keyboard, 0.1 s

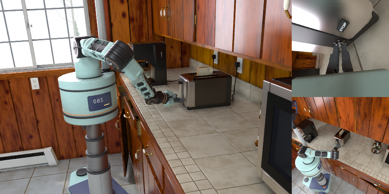R 195 509 1513, 83 31 46, 6 77 -63, 6. Camera 546, -2 30 95, 100 5 0

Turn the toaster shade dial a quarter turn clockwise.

> f1 i4 e1 j1 x6
